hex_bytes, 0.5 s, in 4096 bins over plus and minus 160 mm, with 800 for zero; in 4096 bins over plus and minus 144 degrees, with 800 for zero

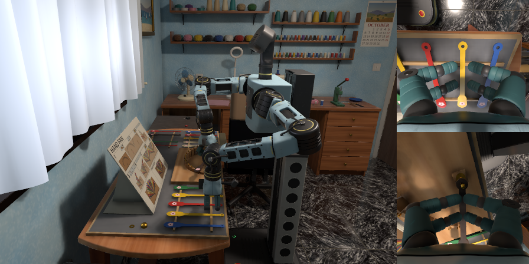R 58 593 1310, 10 99 -4, 92 -11 -38, 1, tips 19 -9 108, 19 8 108, -19 9 108, -19 -9 108. L 54 618 915, 0 100 0, -3 0 -100, 14, tips 19 15 109, 19 -15 109, -19 -15 109, -19 15 109. Base. Camera 662, 0 32 95, 100 -1 0

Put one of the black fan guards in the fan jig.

8007EB890800800800FFF800800800800800800800800800800800800800800800800800800DF7800800800800800800800800800800800800800800800
